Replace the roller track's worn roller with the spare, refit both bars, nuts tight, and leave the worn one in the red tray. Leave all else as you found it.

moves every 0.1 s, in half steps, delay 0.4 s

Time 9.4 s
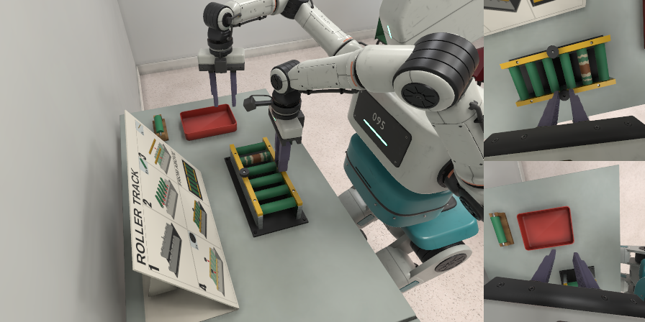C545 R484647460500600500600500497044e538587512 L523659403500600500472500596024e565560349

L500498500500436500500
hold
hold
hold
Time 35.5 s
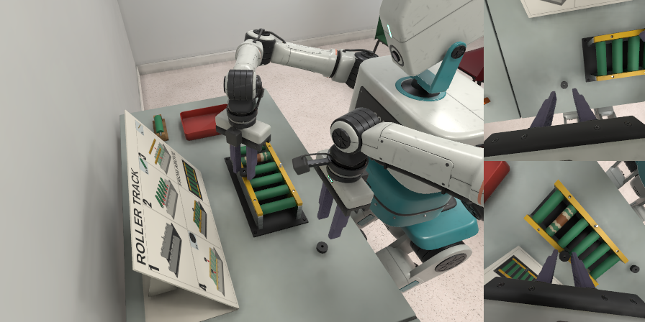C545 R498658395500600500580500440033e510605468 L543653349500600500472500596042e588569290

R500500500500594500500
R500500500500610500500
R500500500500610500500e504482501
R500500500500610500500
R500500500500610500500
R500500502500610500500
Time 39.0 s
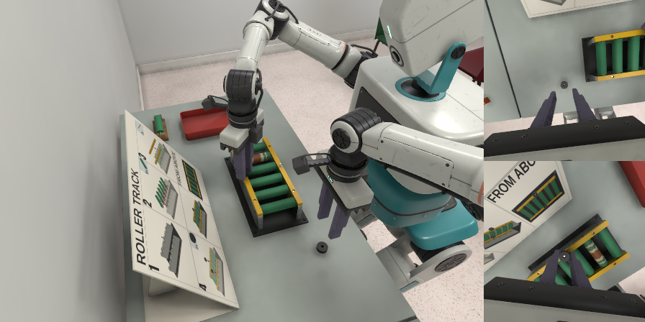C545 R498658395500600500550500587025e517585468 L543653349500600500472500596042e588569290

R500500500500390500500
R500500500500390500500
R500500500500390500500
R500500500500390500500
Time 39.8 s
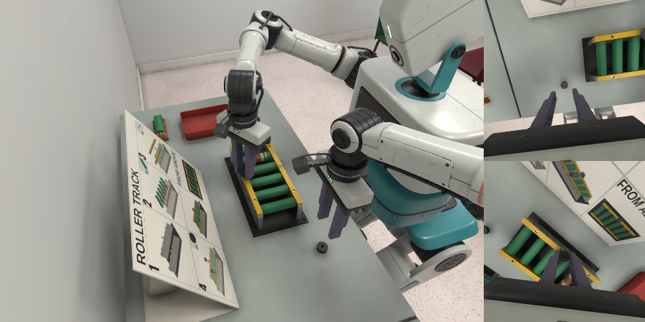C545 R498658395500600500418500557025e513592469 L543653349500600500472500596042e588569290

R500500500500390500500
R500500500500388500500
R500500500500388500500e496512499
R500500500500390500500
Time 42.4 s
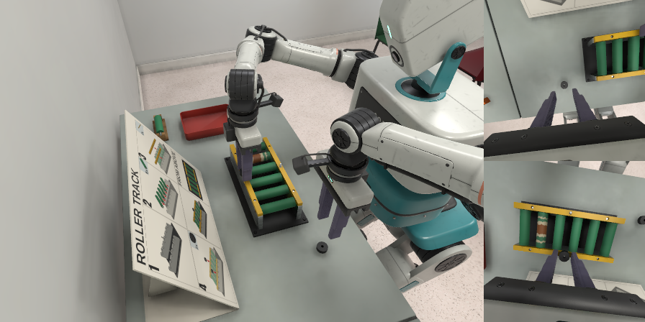C545 R498658395500600500517500401033e510602469 L543653349500600500472500596042e588569290

R500500500498610500500
R500500500500610500500
R500500500500610500500e506480499
R500500500500610500500
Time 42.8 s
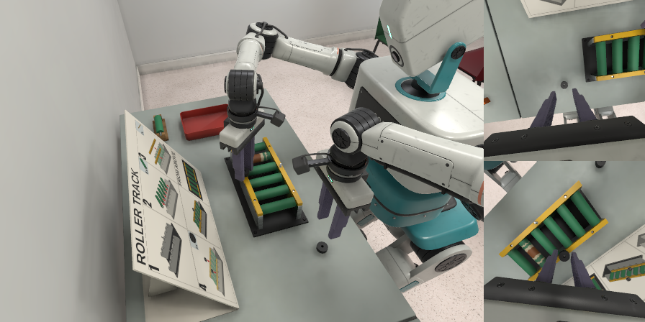C545 R498658395500600500438500422033e511599469 L543653349500600500472500596042e588569290

R500498500500610500500
R500500498500610500500
R500500500500610500500e508480501
R502500500500610500500
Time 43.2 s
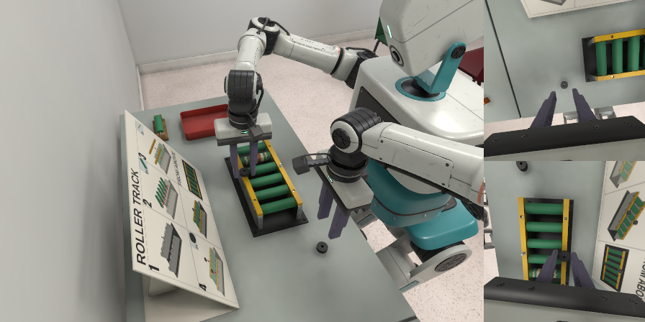C545 R498658395500600500400500493033e512596469 L543653349500600500472500596042e588569290

R500498500500610500500
R500500500500610500500
R500500500500610502500e512474498
R500500500500610502500
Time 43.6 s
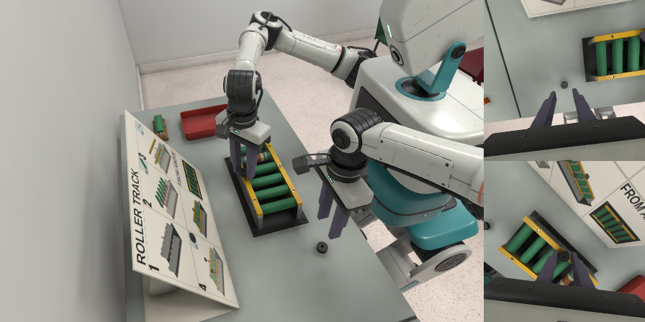C545 R498658395500600500428500570033e513592468 L543653349500600500472500596042e588569290

R500500500500602500500
R500500500500564500500
R500500500500522500500
hold
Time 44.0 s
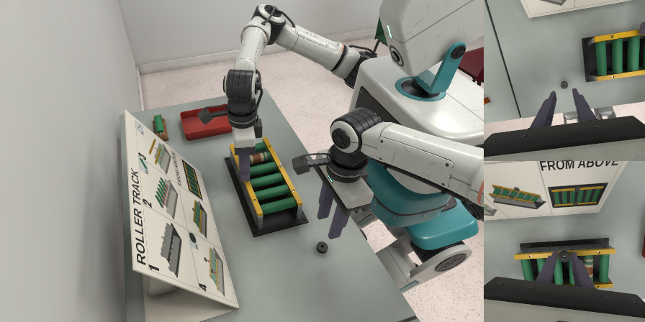C545 R498658395500600500504500600033e515587468 L543653349500600500472500596042e588569290

R500500500500500500466
hold
hold
hold
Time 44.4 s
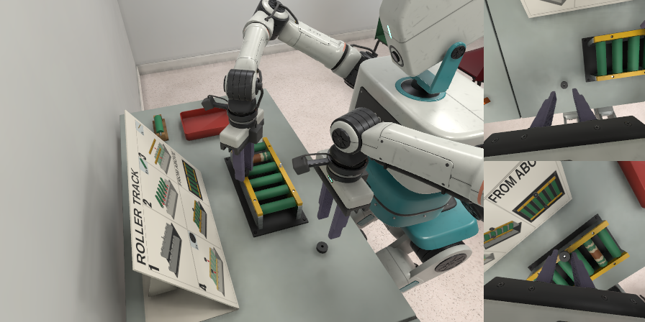C545 R498658395500600500551500586033e517585468 L543653349500600500472500596042e588569290

hold
hold
R500500500500492500500
R500500500500454500500
R500500500500412500500
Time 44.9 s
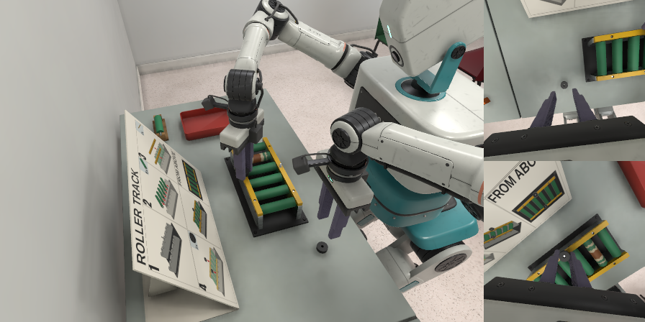C545 R498658395500600500551500586025e517585468 L543653349500600500472500596042e588569290

R500500500500392500500
R500500500500390500500e492518503
R500500500500390500500
R500500500500390500500
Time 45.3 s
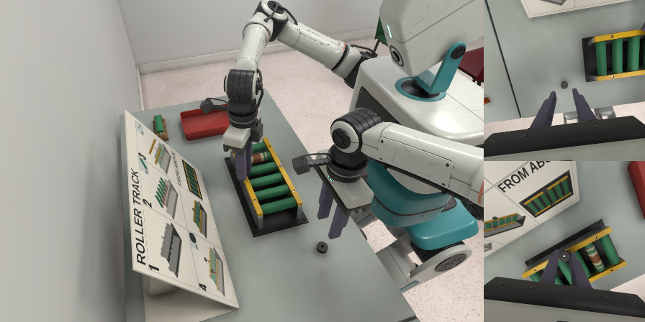C545 R498658395500600500529500596025e516586468 L543653349500600500472500596042e588569290

R500500500500390500500
R500500500500390500500
R500500500500390500500e494514499
R500500500500390500500
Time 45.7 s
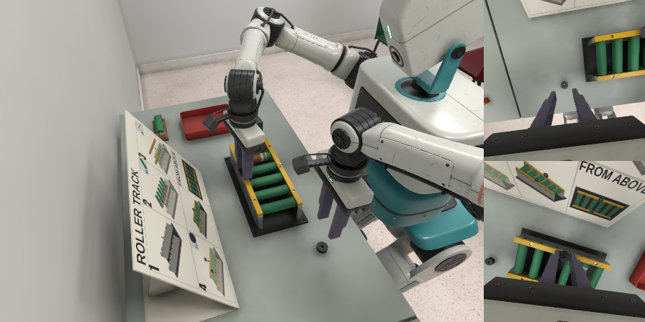C545 R498658395500600500448500586025e514590469 L543653349500600500472500596042e588569290

R500500500500390500500
R500500500500390500500
R500500500500390500500
R500500500500390500500e497508496
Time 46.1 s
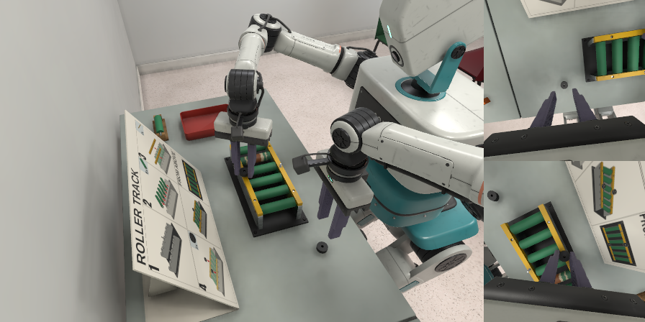C545 R498658395500600500402500519025e513594469 L543652349500600500472500596042e588569290

R500500500500390500500
R500500500500390500500
R500500500500390500500
R500498500500390500500
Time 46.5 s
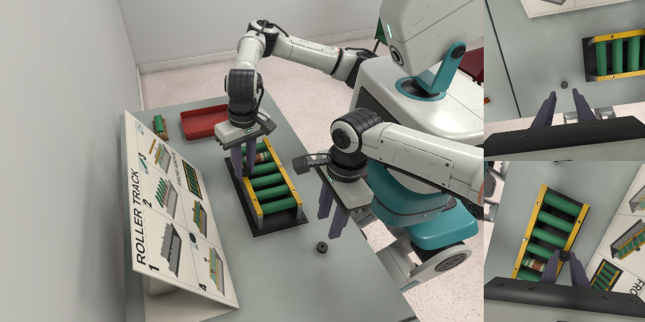C545 R498658395500600500420500440025e511598469 L543653349500600500472500596042e588569290

R500498500500390500500
R500498500500390500500
R500498500500388500500e497508496
R500498500500396500510
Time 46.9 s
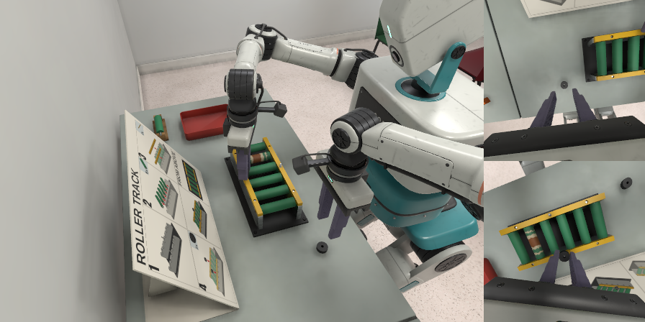C545 R498658395500600500491500400025e511601469 L543653349500600500472500596042e588569290

R500498500500436500509
R500498500500478500500
hold
hold
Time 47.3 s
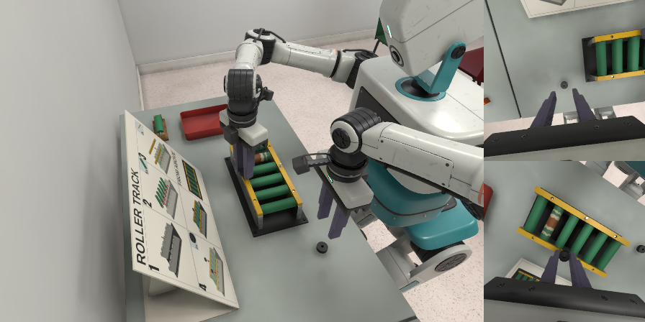C545 R498658395500600500567500426025e510604468 L543653349500600500472500596042e588569290

hold
R500502500
hold
hold
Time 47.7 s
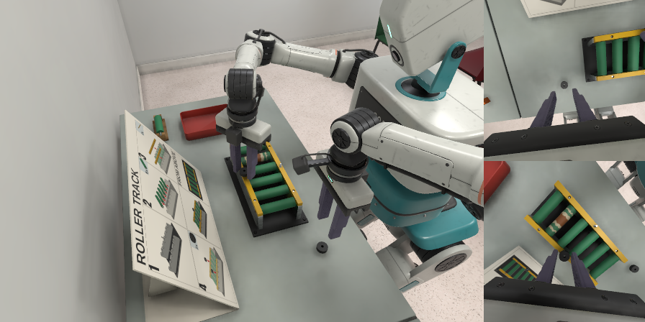C545 R498658395500600500580500440034e510605468 L543653349500600500472500596042e588569290

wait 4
R502500500
hold
hold
hold
R500500500500546500500
R498500500500592500500
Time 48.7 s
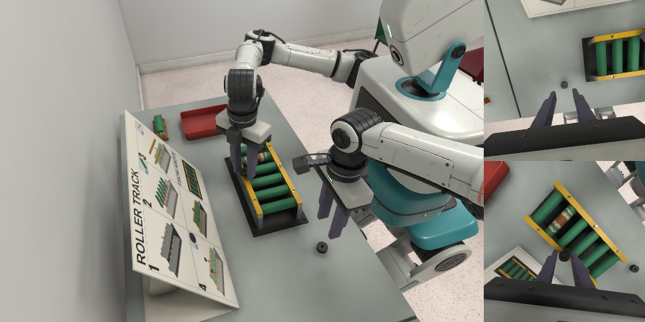C545 R498658395500600500580500440034e510605468 L543653349500600500472500596042e588569290

R498500500500608500500e505482503
R500500500500610500500
R500500500500612500500
R500500500500612500500
R500500500500610500500
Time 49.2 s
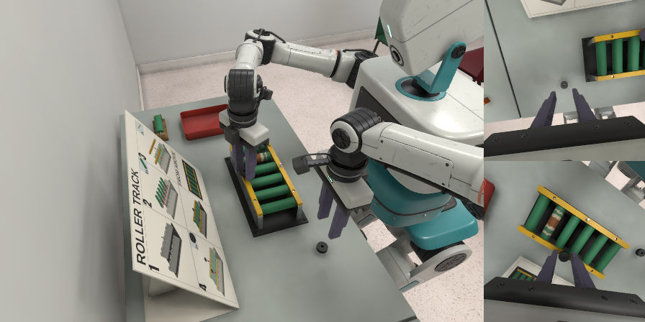C545 R498658395500600500555500417034e510604468 L543653349500600500472500596042e588569290

R500500500500610500500
R500500500500610500500e506480501
R500500500500610500500
R500500500500610500500
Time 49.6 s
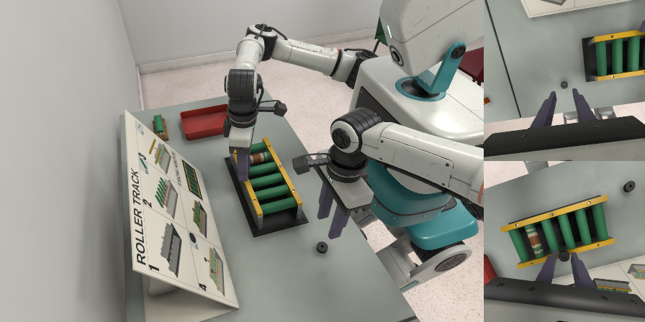C545 R498658395500600500475500403034e511601469 L543653349500600500472500596042e588569290

R500500500500610500500
R500500500500610500500
R500500500500610500500
R500500500500610502500e508478501
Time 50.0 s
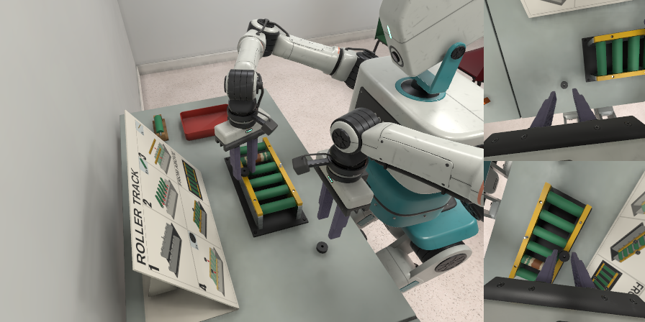C545 R498658395500600500411500454034e512597469 L543653349500600500472500596042e588569290

R500500500500610502500
R500500500500610500500
R500500500500610500500
R500500500500610500500e510476498
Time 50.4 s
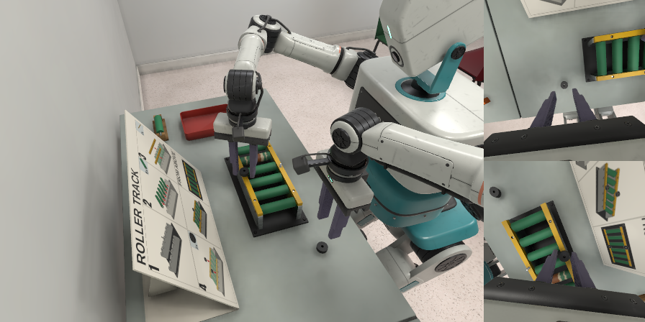C545 R498658395500600500406500535034e513595469 L543653349500600500472500596042e588569290

R500500500500610500500
R500500500500610500500
R500500500500610500500
R500500500500608502500
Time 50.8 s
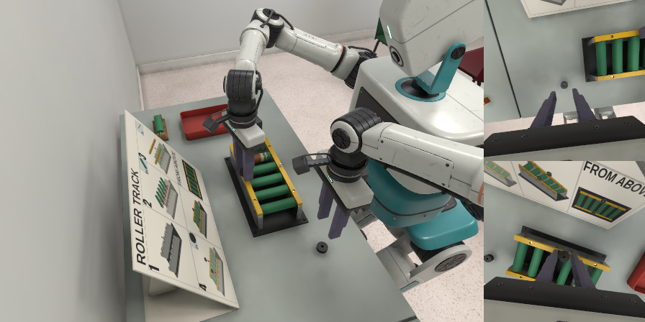C545 R498658395500600501463500593034e514590468 L543653349500600500472500596042e588569290

R500500500500602500500
R500500500500564500500
R500500500500522500500
hold
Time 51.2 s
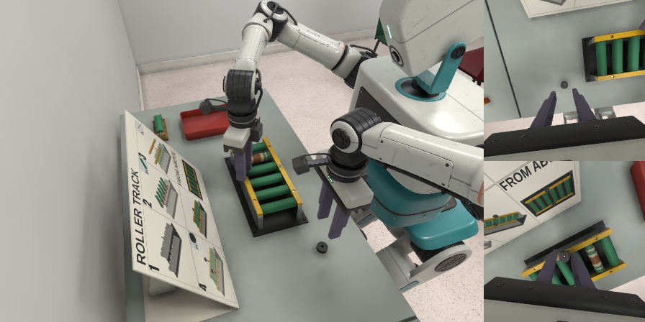C545 R498658395500600500544500590034e516585468 L543653349500600500472500596042e588569290

R500500500500500500466
hold
hold
hold
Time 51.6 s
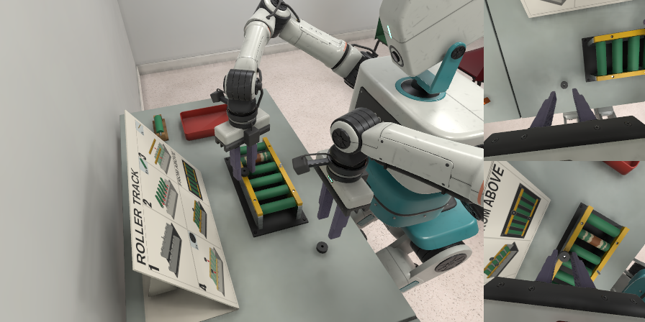C545 R498658395500600500581500558034e518583467 L543653349500600500472500596042e588569290

R498500500500492500500
R498500500500452500500
R498498500500412500500e492514501
R498498500500394500500
